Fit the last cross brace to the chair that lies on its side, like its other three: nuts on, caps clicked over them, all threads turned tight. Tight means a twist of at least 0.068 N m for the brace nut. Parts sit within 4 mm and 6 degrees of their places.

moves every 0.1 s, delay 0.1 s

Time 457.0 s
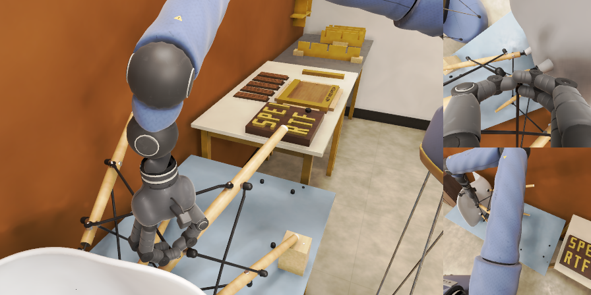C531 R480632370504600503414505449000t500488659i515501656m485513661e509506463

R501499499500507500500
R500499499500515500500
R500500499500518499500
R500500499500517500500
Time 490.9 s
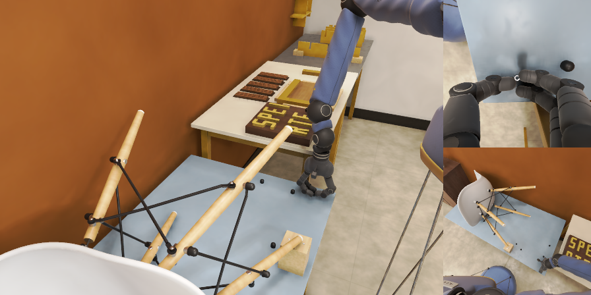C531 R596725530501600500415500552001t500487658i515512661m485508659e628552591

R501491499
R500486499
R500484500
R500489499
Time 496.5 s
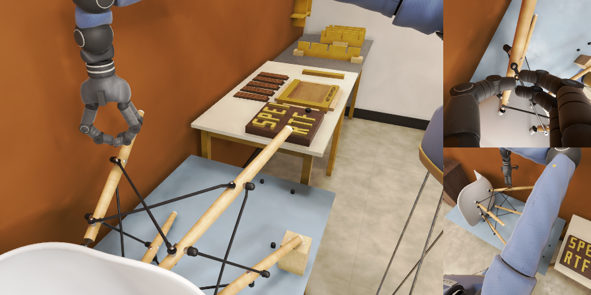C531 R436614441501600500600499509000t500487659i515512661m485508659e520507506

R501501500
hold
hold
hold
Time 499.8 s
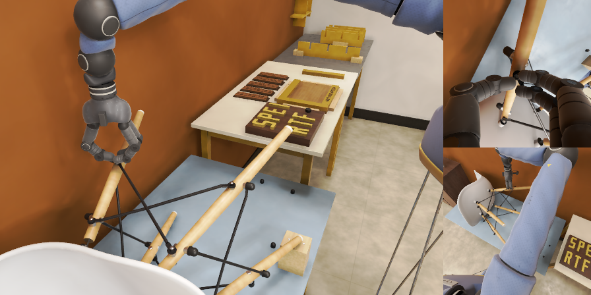C531 R435626441500600500600500508000t500487659i515511661m485508659e519509505

R501498499500510500500t500504498i500493496m500499499
R500498499500526500500t500506497i500492495m500498498
R499498499500542500500
R498498500500550500500
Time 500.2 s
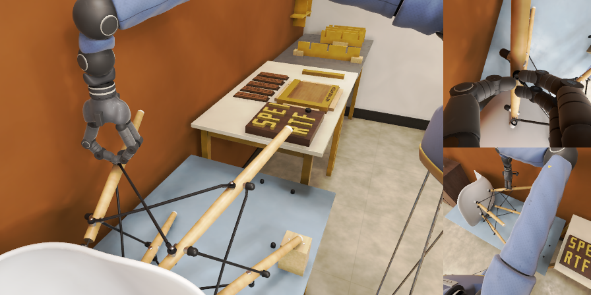C531 R434626441500600499596500472000t500487659i515511661m485506658e519512506

R499498500500552499500m500499500e496515498
R499498501500552499500
R499498501501552500500
R500499501501551500500
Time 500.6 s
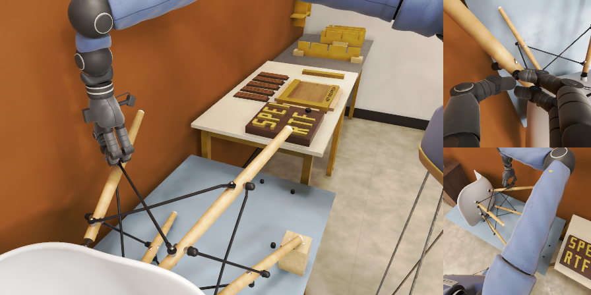C531 R433626442500600500551500414000t500487659i515512661m485505658e518518507

R500499502500552500500e498514501
R501498502500552500500
R502498502500552500500
R502499501500550500500
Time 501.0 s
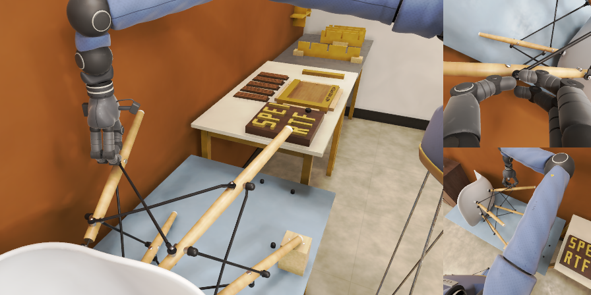C531 R433626443500600500478500402000t500487660i515512661m485505658e518523509

R502499501500549500500e499512501
R503498501500550499500
R503498501500549499500e499505499
R503498500500549500500e499502499
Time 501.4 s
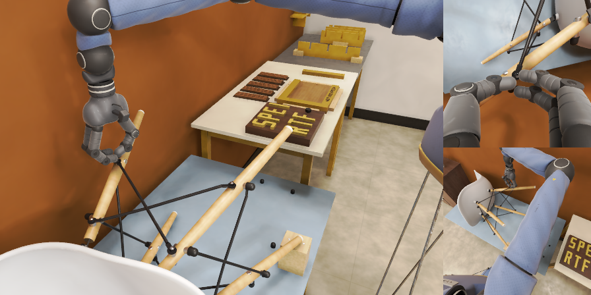C531 R433626445500600500414500448000t500487660i515512660m485505658e518526510

R504498500501550500500e500501500
R505498499500547500500t500505497i500493497e500500500
R504498499500532500500t500502499i500497499e500497499
R503498498500514500500t500499500i500501500m500501500e499497497
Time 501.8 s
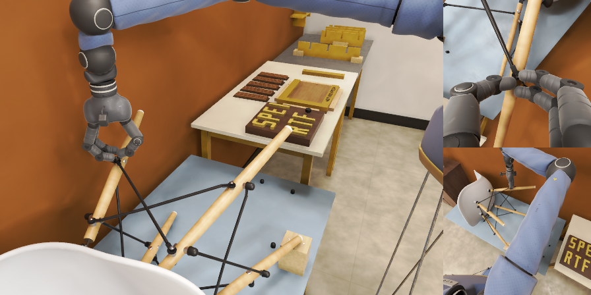C531 R434626445500600500400500499000t500487660i515512661m485505658e519525511

Rt500497500i500502500m500502500
R501499499t500496500i500504500m500504500
Ri500503500m500506501
Rm500506502
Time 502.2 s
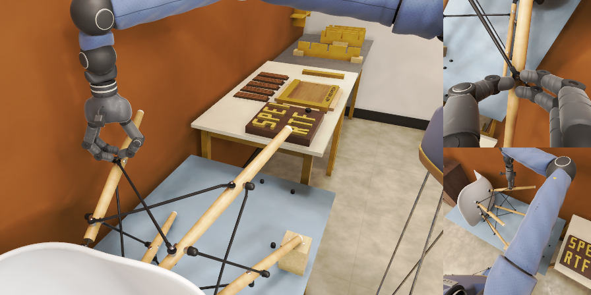C531 R434626445500600500400500502006t500484660i515515661m485509658e519524511

R501498499500498500500t500500499i500500499m500505502
R500498498500482501500e499490495
R499498498500463501500m500502501
R499498498499453501500
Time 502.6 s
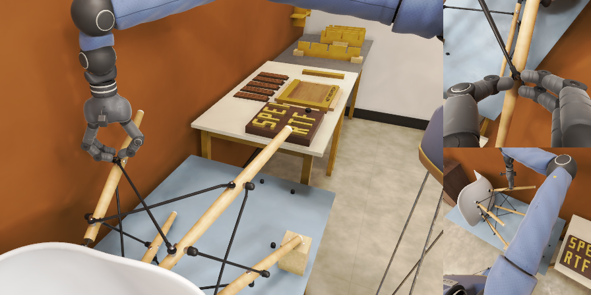C531 R434626444500600500403499477008t500484659i515515660m485514660e519520510

R500499498499451501500e500492497
R501499498499451501500m500501500
R501497497499450501500
R501498496498450500500e499491493
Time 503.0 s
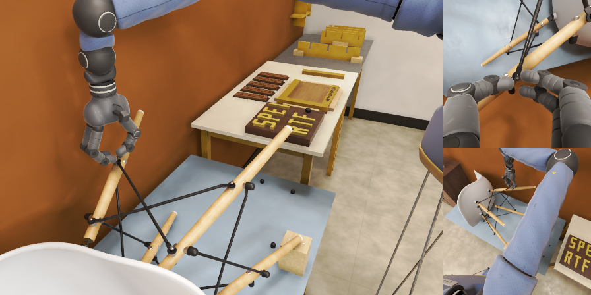C531 R433626444499600498443498418009t500484658i515515660m485515660e519516509

R502498497498451500500e498489491
R502498497499450500500
R503498498499451500500
R503499499499451499500e497490486
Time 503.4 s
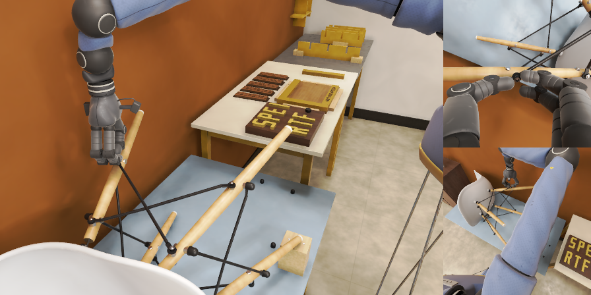C531 R434626443502600496512496401009t500484658i515515660m485515660e519511506

R502498500499451499500
R502497499499450499500
R503498500499450499500e496486480
R502498500500450499500
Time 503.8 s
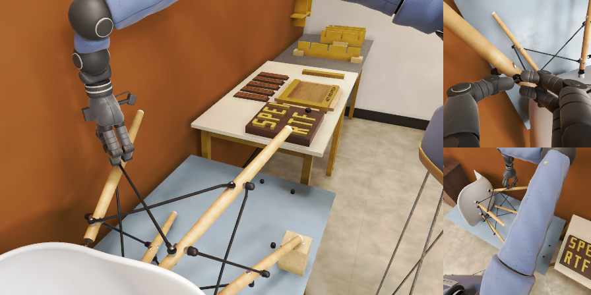C531 R434626443506600498574494433009t500484658i515515660m485515660e519504500

R502498500500448499500
R500498500500447499500e497484475
R500498501500446499500
R499497500501445500500
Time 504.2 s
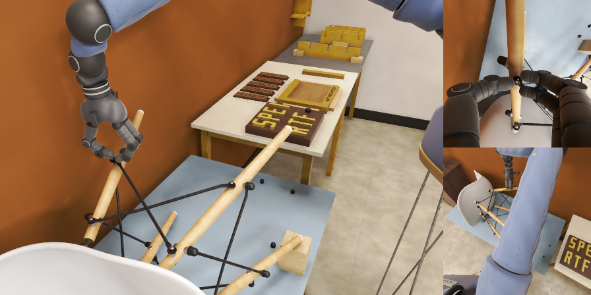C531 R434626444508600503600492503009t500484658i515515660m485515660e518496491

R500498500501444500500
R499498499501444500500e501481475
R499498499501443500500
R499498497501444500500
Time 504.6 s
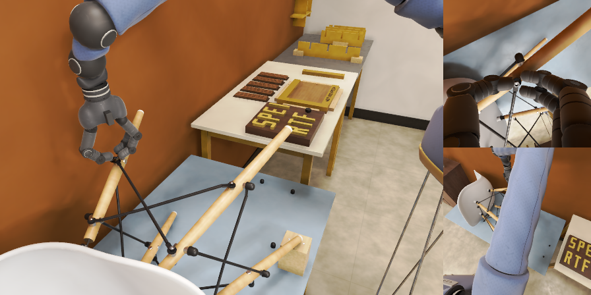C531 R433626444503599510566491575009t500484658i515515660m485515660e519486482

R499498496501446501500e502491493
R500498497501462501500e500500500
R501498499500483500500
R501499500500496500500
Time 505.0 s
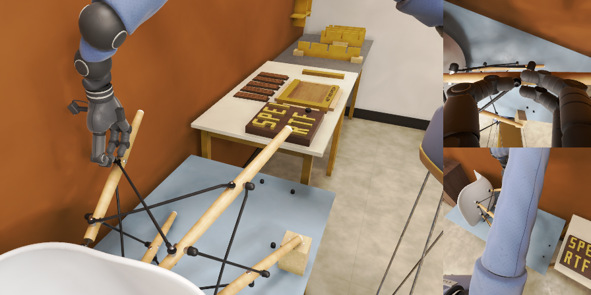C531 R432626443497599511516490598009t500484658i515515660m485515660e521483481

hold
R501498498t500502500i500499500m500499500
R501498498500497500500t500505500i500495500m500495500e497508502
R501498498500493500500e496512507
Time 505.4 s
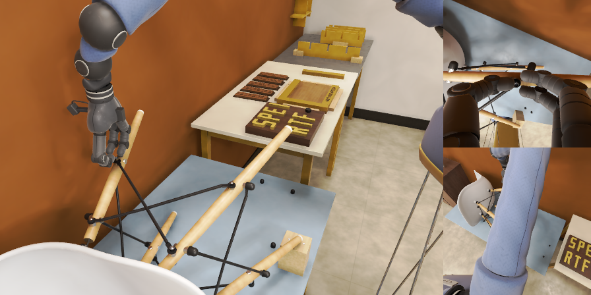C531 R432626443497599511514490598005t500486658i515513660m485513660e521483481

R501499499500494500500t500504500i500495500m500495500
R501498499500499501500t500499500i500495500m500500499
R501499500501518501500t500502498i500499499m500498498e495509496
R502499502501540500500t500505496i500499498m500496497
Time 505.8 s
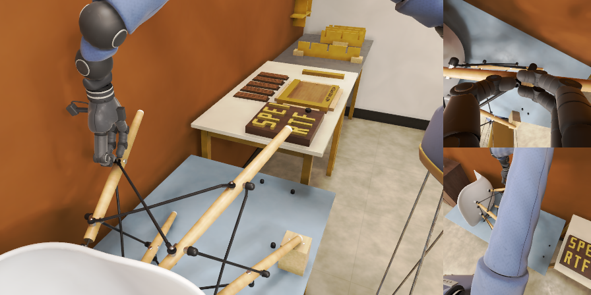C531 R432625443496599511519490598001t500486659i515508660m485512660e520485483

R502499502500554500500t500507495i500498497m500494497
R503499502500557500500t500507496e491527506
R504499502500557500500i500498499m500492496
R504498502500557499500
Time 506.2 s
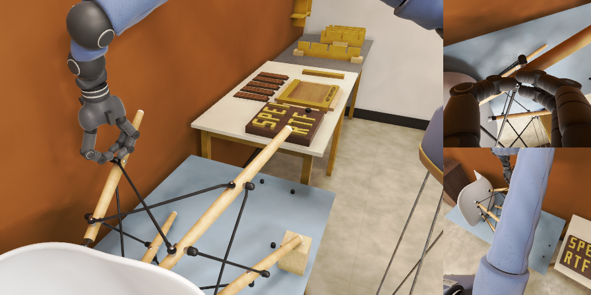C531 R433626445505599510584490554000t500488658i515506657m485513660e517494487

R505499501500556499500i500499500
R505499500501555500500i500499500e496524513
R505499499501554500500e498522515
R505499498500553500500e499523518
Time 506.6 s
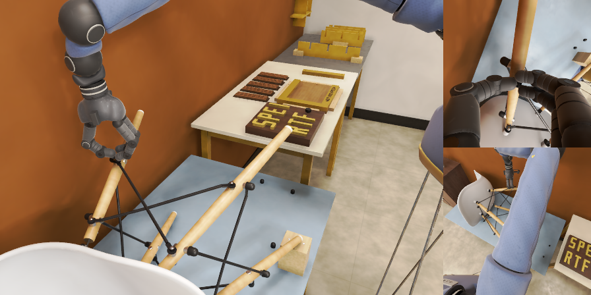C531 R435626445511599503597490477000t500488658i515505657m485513661e517503494

R505499497500552500500e501523520
R505499497500551500500
R504499496500550499500
R503499496500548499500
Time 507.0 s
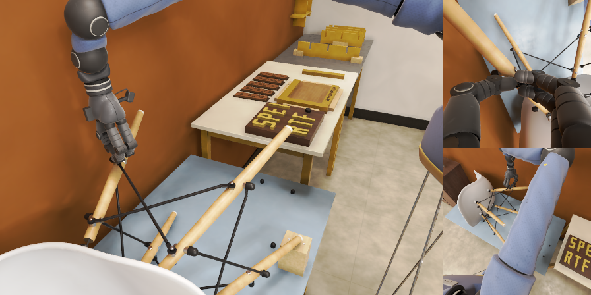C531 R436626444510599494555490417000t500488658i515505657m485513661e518511504

R503499495500548500500e504519519
R502499495500548500500t500506497m500490495e505518519
R502499495500548500500e505516517
R501499495500548500500
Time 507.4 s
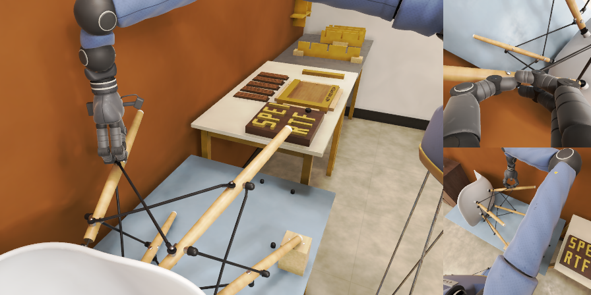C531 R436626443504599489489490401000t500488658i515505657m485513661e521518513

R501499495500548500500
R500499495499548500500
R500499496499547500500e502514508
R499499496500547500500e500511503
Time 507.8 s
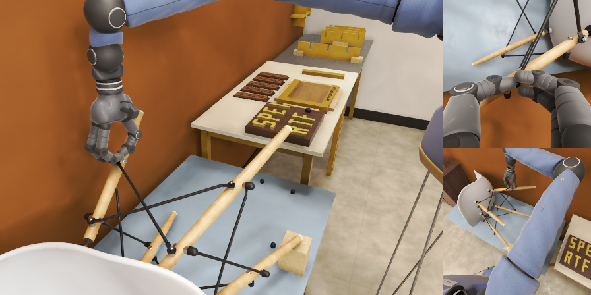C531 R436626442496599489428489431000t500488659i515505657m485512661e523524519

R499499496500548500500e499512501
R499499497500548500500e498512499
R499499498500544500500t500505498m500493496
R499499498500527500500t500501499m500498499e497503495
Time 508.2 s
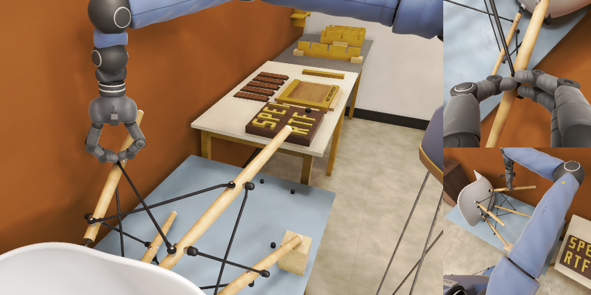C531 R434626441490599494401490492000t500488659i515505657m485513661e522527518

R500499499500510500500t500499500i500501500m500501500e499496497
R501499499500502500500t500497500i500503500m500502500
Rt500496500i500504500m500504500
Ri500506501m500503500
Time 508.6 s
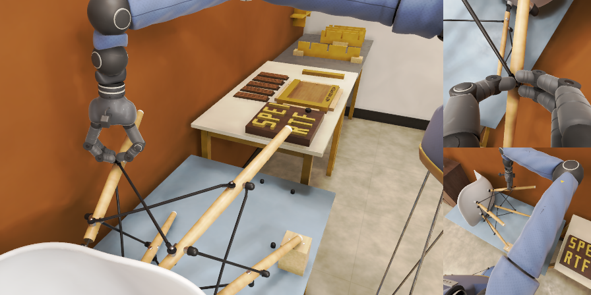C531 R434626441490599495401490501003t500485659i515507657m485514661e522526518

Ri500506502m500501500
R502498499500496500500i500505502m500500499e500497499
R503498499500479500500i500503502m500499499e502484499
R503497500500462501500
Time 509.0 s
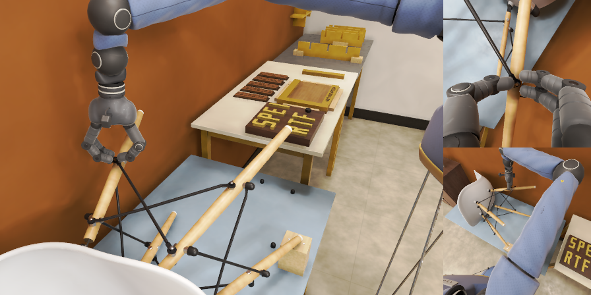C531 R434626441490599494401490490008t500483659i515513659m485515660e523522518

R503497501500453501500i500501501e501487498
R504499501500451500500
R503499501500452500500e497490491
R503499501500452500500i500501500
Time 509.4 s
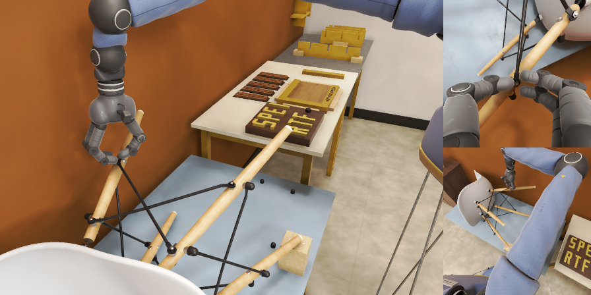C531 R435626441496599489431489428009t500483659i515514660m485515660e523517517

R502498502500453500500
R502498502500452500500e494487482
R501498503500452500500
R501498502500453500500
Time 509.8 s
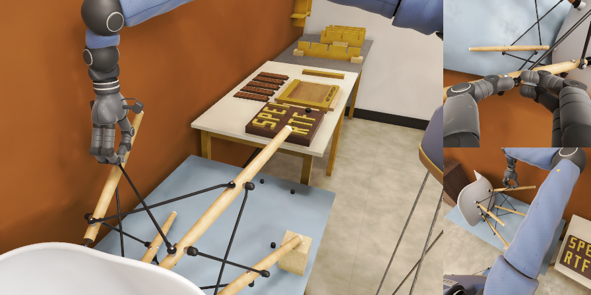C531 R436626443504599489492489401009t500483659i515515660m485515660e521510511

R501498501500456500500
R501498501501458500500
R499498502501458501500
R499498501500453501500
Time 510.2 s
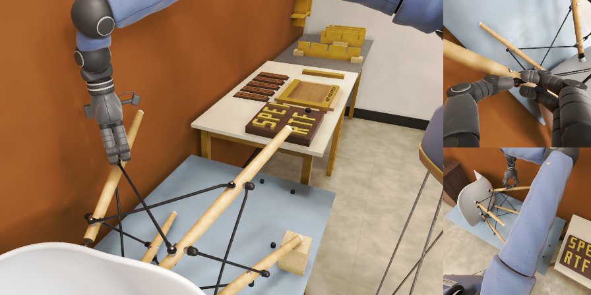C531 R436626444510599494553489416009t500483659i515515660m485515660e519505502

R499499501500450500500
R498498500501448500500
R498498500501447500500e495483466
R498498499500446501500
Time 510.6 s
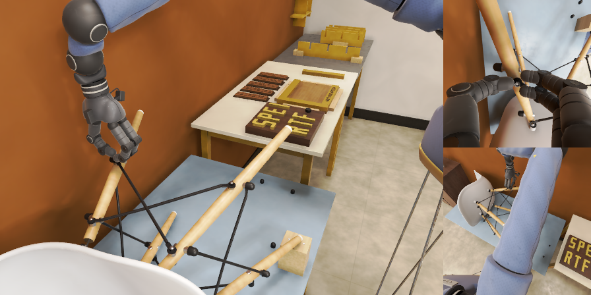C531 R435626445512599502596489473009t500483659i515515660m485515660e517498490

R498498499500444501500
R499499498500444500500e501481472
R498498497500442500500
R498497496500443501500
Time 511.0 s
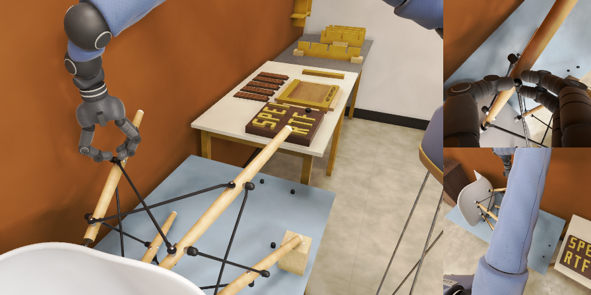C531 R433626445507599510585489552009t500483659i515515660m485515660e518488480

R499498496500445501500t500501500i500499500m500499500e503490494
R501498497500457501500t500505500i500495500m500495500e500501505
R501499498500474501500t500505500e498509510
R501499499500489500500t500505500i500495500m500495500
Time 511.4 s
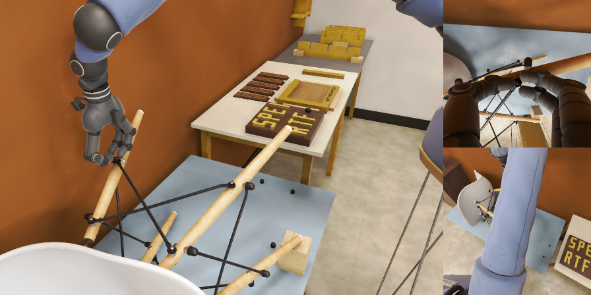C531 R432626444499599512539490592003t500487659i515511660m485512660e520485480

R501499499500498500500t500499500i500495500m500500499
R501498500500516500500t500502498i500499499m500497498e496509498
R502499501500538500500t500504496i500498498m500495497
R503499502500552500500t500506496i500498497m500493496
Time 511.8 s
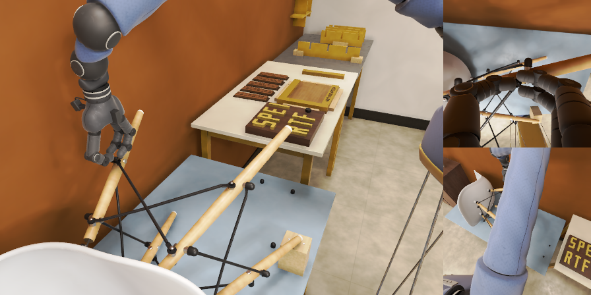C531 R432626444502599511558490581000t500487658i515508659m485513661e519488482

R504499502500557500500
R505499501500557500500t500506497i500498499m500492496e492527511
R505499501500557500500e494525513
R505499500500556499500
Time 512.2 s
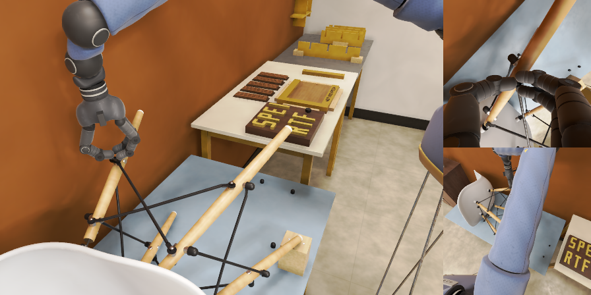C531 R434626445509599506599490512000t500488658i515506657m485513661e517497489

R505499499500554499500t500506497i500499500m500491496
R505499498500551499500
R505499497501551500500
R505499497501549500500e502520520
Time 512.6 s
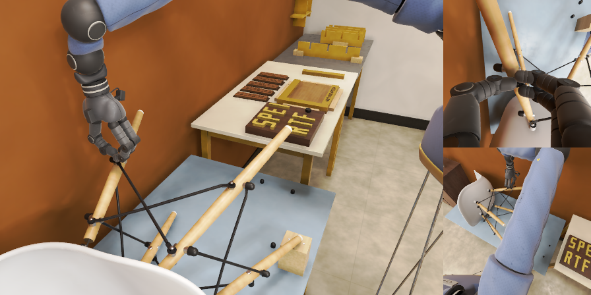C531 R435626445511599497573490433000t500488658i515505657m485513661e518506499

R504499496500548500500e503519520
R504499496500547500500e503520520
R503499496499547500500e503522520
R503499495499547499500e504521519
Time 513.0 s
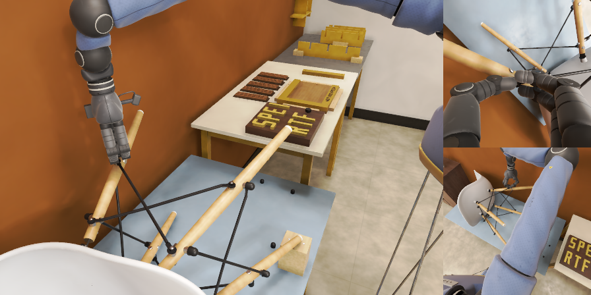C531 R436626444507599491522490403000t500488659i515505657m485513661e520513509

R502499495499547500500t500507496i500499500m500490494e504519517
R501499495500547500500e504517515
R501499495500547500500e503517512
R501499495500548500500e502518510
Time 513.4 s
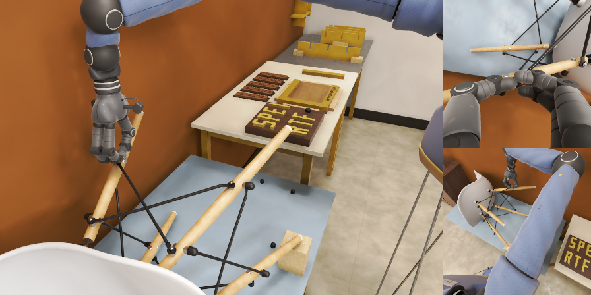C531 R436626442500599489455490411000t500488659i515504657m485513661e522519516

R500499495500547500500e502515508
R499499496499548500500e500513504
R499499496499547500500e498512500
R499499497500543500500t500505497m500493496e498511499
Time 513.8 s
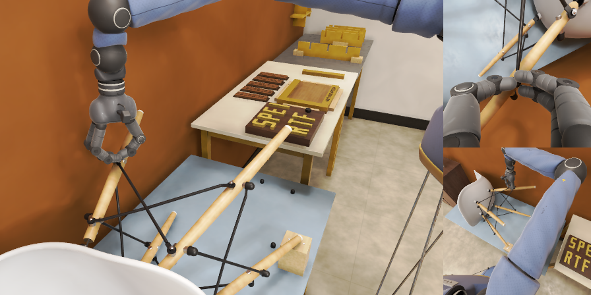C531 R435626441492599491409489460000t500488659i515504657m485513661e523524519

R500499497500527500500t500501499m500498499e498504497
R501499498500511500500t500499500i500501500m500501500
Rt500497500i500503500m500503500e499499498
Rt500496500i500504500m500504500
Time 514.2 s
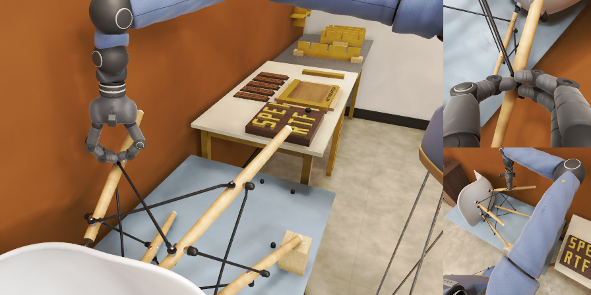C531 R435626441490599493402489484000t500487658i515505657m485513661e523524518

Ri500507501
Ri500507502m500501499
R502498499500495500500i500506502m500499499e499495497
R502499500500479500500i500504502e500483495
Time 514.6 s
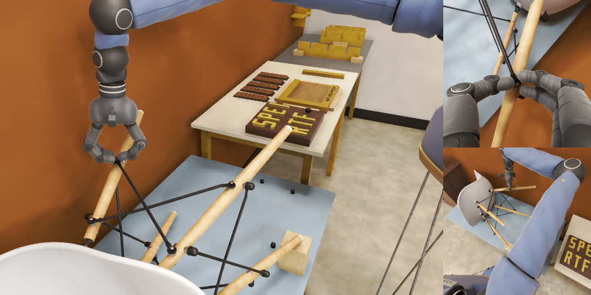C531 R435626441490599493402489482008t500484658i515512659m485516661e523523518

R503498501500463500500
R503498501500454500500e500487495
R503498502500452500500
R502498502500451500500e496488487
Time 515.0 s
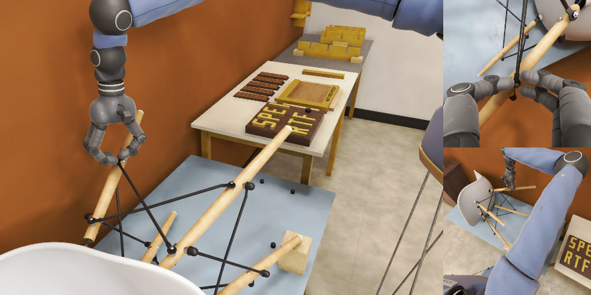C531 R436626442496599489430490429009t500483658i515514660m485515661e523515516

R502498502500451500500
R502498502500451500500
R501498502500454500500e493488479
R501498502500458500500e492492479
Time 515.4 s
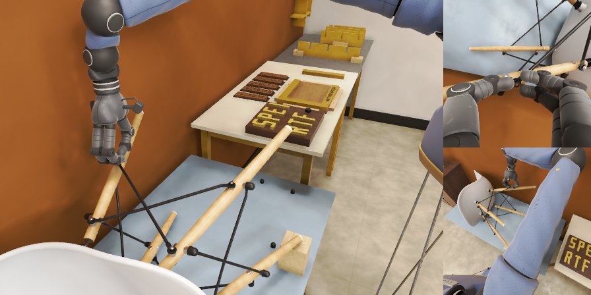C531 R436626443505599489500489401009t500483658i515514660m485515661e521509510

R501498502500459500500
R500499502500457500500
R499498501500454500500
R499498500500451501500e492485468
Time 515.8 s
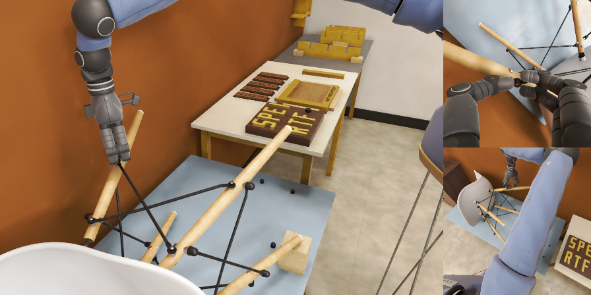C531 R436626444511599493553489416009t500483658i515514660m485515661e519505502

R498498500500450501500
R498498500501449501500
R499499500501447501500e495483466
R498498499500445500500
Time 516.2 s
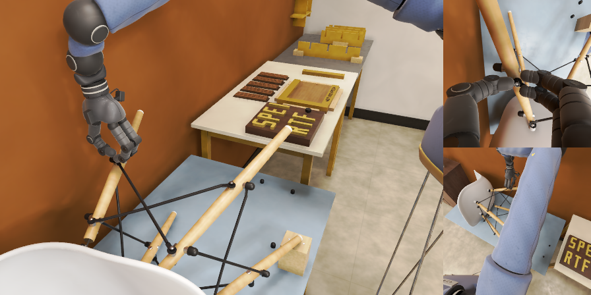C531 R434626445511599502596489474009t500483658i515514660m485515661e517496489

R498498499500444500500
R498498498500443501500e500481471
R499498497500444501500
R499497496500446501500e502490489
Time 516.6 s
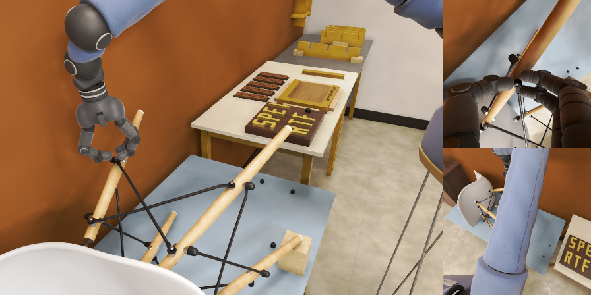C531 R433626444507599510584489553009t500483658i515514660m485515661e518486478

R499498496500447501500e501498500
R500500496500448500500t500502500i500499500m500498499e501500504
R501499497500459500500t500505500i500495500m500494499e500503507
R501498497500475500500t500505500e499508510
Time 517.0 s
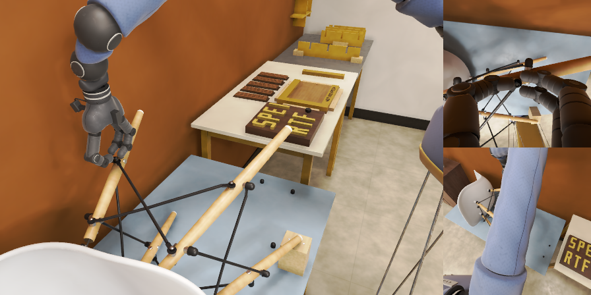C531 R432626443498599512525489596003t500487658i515512660m485512660e520484480

R501498499500490500500t500504500i500495500m500495500
R501498499500500500500t500500499i500499500m500499499e498505499
R502499500500519500500t500502498i500499499m500497498e496509497
R502499501500541500500t500505496i500498498m500495496
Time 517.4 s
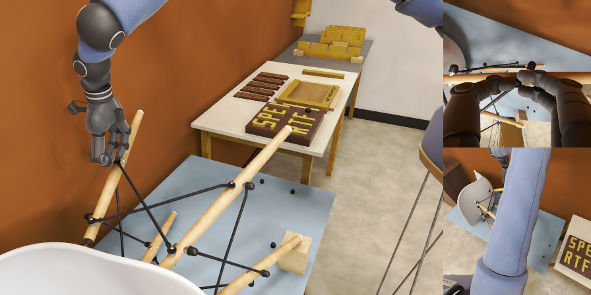C531 R432626443498599512530489595001t500487658i515509660m485512661e520485481

R502499502500555500500t500506496i500496497m500493496
R503499503500560500500i500497498
R504499502500559500500t500506497i500497499m500492496
R504498502501557500500e493526510
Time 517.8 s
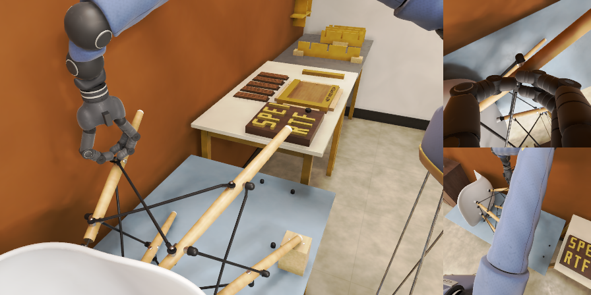C531 R433626444507599508590490543000t500488658i515506657m485513661e517496487

R505498501501556499500m500491496e495525512
R505499500500555499500t500506497e497525516
R506499500500553500500m500490495e499523519
R506499499501553500500
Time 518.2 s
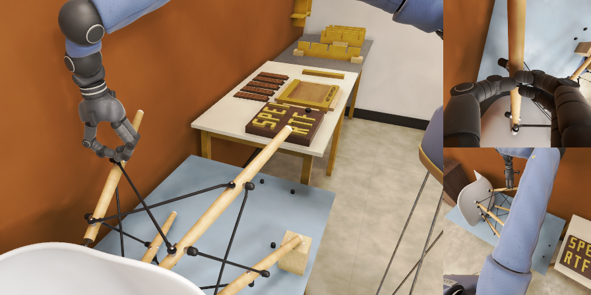C531 R435626445511599501593490465000t500488658i515505657m485513661e517504495

R505499498501552499500
R504499497500551499500
R504499497500549500500
R504499496500548500500e505519522
